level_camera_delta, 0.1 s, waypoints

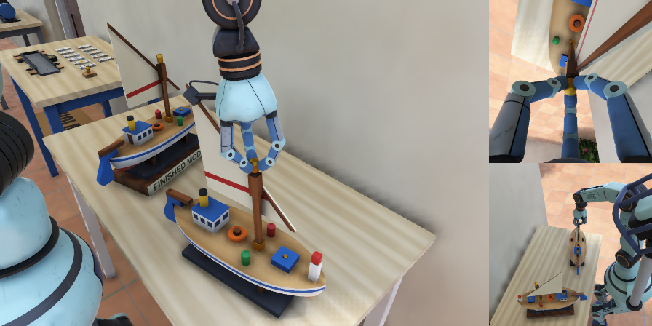R 12 315 460, 12 99 -5, 77 -6 63, 10, tips 0 -13 145, 11 6 145, -12 7 145. Base. Camera 614, -1 57 82, 100 1 0

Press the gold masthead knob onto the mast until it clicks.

R500500500501500499506t500523486i472485479m528483479 B500500500
